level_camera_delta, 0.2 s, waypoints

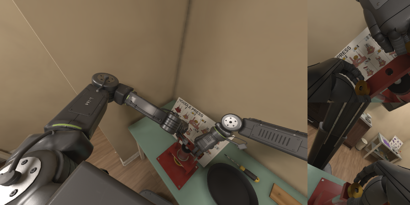R 223 515 185, -1 100 0, -93 -1 -36, 29, tips 13 18 105, 20 60 106, 5 60 105, -8 34 52, -18 34 47. L 147 515 283, 0 100 -1, -76 -1 -65, 29, tips 14 -18 105, 21 -59 106, 5 -60 105, -9 -36 47, -18 -35 42. Base. Camera 802, 0 70 71, 100 0 0

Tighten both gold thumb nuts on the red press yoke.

R500500500500487500501t500500500i501499500m500501500r499499503l501499503 L500500500501487500500t499500500i500499500m500500500r500501503l501501501 B500500500
